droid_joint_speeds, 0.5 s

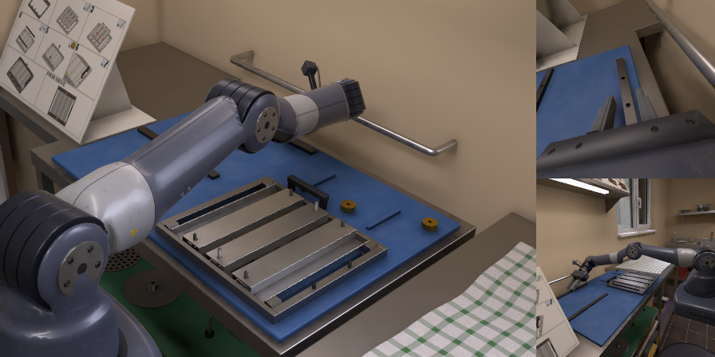R joints -12 89 11 59 76 87, 734 329 41, -2 85 -53, 100 2 1, 36. Torso joints 522. Base. Camera -200 -623 694, 60 61 -51, 73 -68 5

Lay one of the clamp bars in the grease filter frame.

[0.00, 0.04, -0.02, 0.00, -0.01, -0.02, 0.68, 0.000, 0.000, 0.000, 0.000]
